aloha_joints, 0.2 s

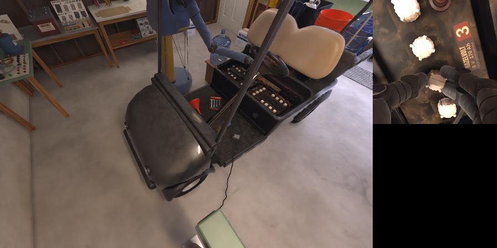R joints 22 28 50 56 32 -90 25, 518 -971 532, 0 0 -100, -38 -93 0, 20, tips 0 -23 176, 15 17 178, -15 23 179. Torso joints 671. Base. Camera -934 -1977 1822, 29 51 -81, 87 -50 0
[0.376, 0.491, 0.866, 0.970, 0.559, -1.572, 0.437, 0.13, 0.000, -0.023, 0.176, 0.015, 0.017, 0.178, -0.015, 0.023, 0.179, 0.671, 0.000, 0.000, 0.000]

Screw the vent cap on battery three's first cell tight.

[0.375, 0.492, 0.866, 0.972, 0.568, -1.578, 0.446, 0.15, 0.000, -0.025, 0.176, 0.015, 0.020, 0.178, -0.015, 0.025, 0.178, 0.671, 0.000, 0.000, 0.000]
